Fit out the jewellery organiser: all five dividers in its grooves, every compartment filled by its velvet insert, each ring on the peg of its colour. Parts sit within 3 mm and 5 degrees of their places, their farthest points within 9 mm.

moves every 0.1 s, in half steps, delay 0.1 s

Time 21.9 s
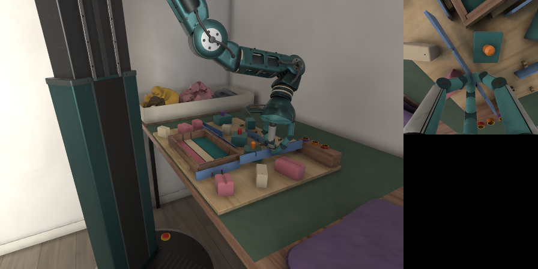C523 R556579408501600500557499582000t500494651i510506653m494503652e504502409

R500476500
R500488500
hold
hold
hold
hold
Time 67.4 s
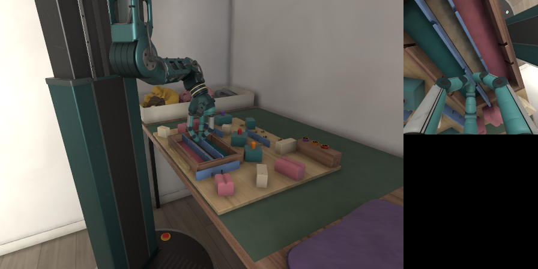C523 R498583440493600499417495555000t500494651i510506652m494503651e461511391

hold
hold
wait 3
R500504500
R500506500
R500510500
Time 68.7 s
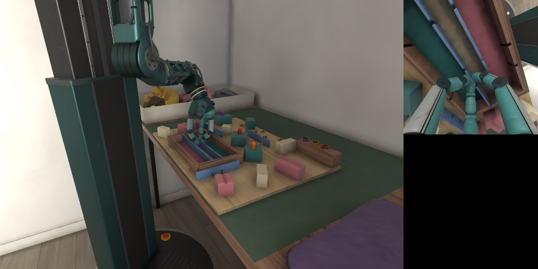C523 R498586440494600497417496555000t500494651i510506652m494503651e462511392

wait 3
Rt500518488i474485481m523487482
R500504500t500507495i486492491m511494492
Rt500493500i500500499m496502500
Rt500489501i505503500m490506501
Rt500489502i506503501m490506502
Rt500492502i506503501m490506502
Rt500497500i506503501m496502501
Rm499500500
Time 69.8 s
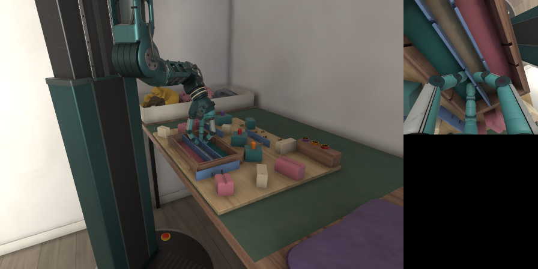C523 R498586440493600497417496555017t500482653i513507652m485509652e462511392

Rt500501500i506503502
R496500498
R496498498i506504503
hold
hold
R499500497i506503502
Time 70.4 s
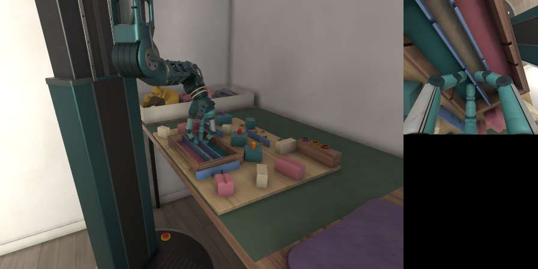C523 R498586440493600497417496555019t500482653i515509652m484509652e462511392

R499492497
R498480499
R501466507503494499500
R505454519503484499500i498499499
R512460544503464499500i496498499
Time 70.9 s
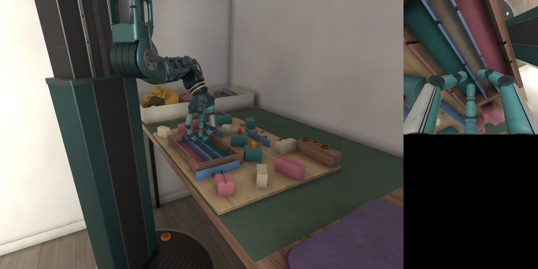C523 R498581441494600498415496553023t500482653i520512654m484509652e461511391

R521478578503438497500i495497499
R527494605506416496500i497498499
R531500617506404496500
R529506616506404496500
R527518607506414496500
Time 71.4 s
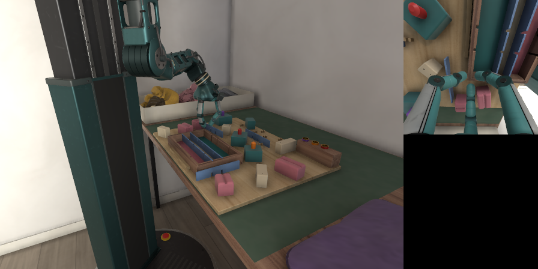C523 R504576465497600498401497488020t500482653i516509653m484509652e465512400

R522524583503434497500
R514516549503460497500
R506508522503480499500
hold
hold
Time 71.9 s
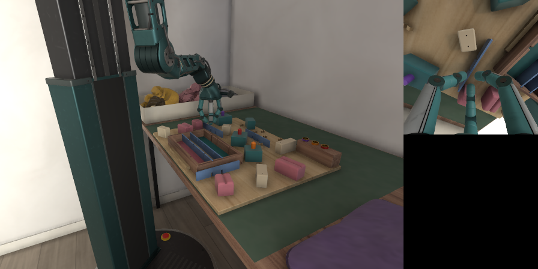C523 R509580480500600499415499447020t500482653i515509652m484509652e469511410

hold
hold
hold
R500506500
R501512498
R499522497
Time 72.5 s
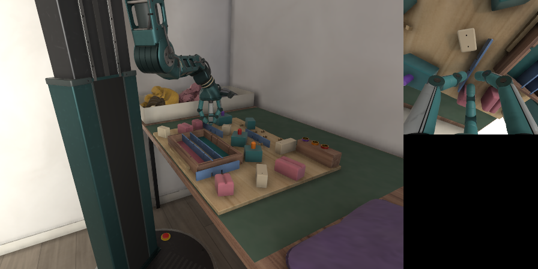C523 R508581480500600500415499447020t500482653i515509652m484509652e469511410

R498530499503500499500
R500526500
R500516500
hold
R500502500
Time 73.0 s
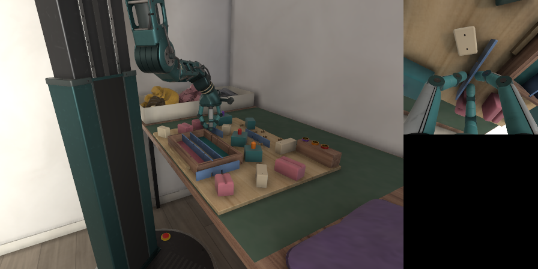C523 R508587480500600501415500447020t500482653i515509652m484509652e470511411

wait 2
Rt500506500i496498500m504498500
hold
Rt500506500i496498500m504498500
Rt500506500i495497500m505497500
Rt500504500
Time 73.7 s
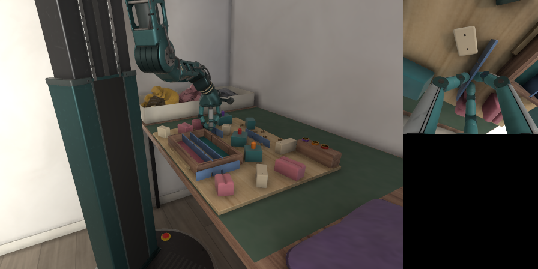C523 R508587480500600501415500447011t500488653i512507653m487507653e470511411

Rt500501499i499500500m505497500
Rm506497499
Rm506496499
Rt500507497i493496496m506497496
Rt500516492i482490489m515491489
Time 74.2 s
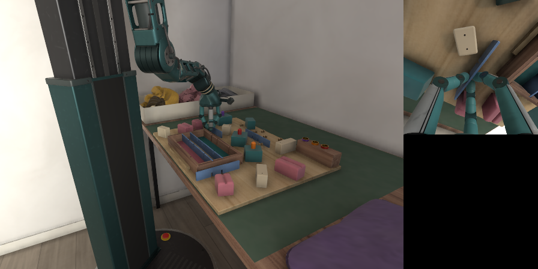C523 R508587480500600501415500447007t500487653i511506653m492505654e470511411

Rt500524486i474484481m524486481
Rt500526484i475485480m526485479
R500498500i477486482m524486480
R500492500i476486480m523486481
R500482500m523486481
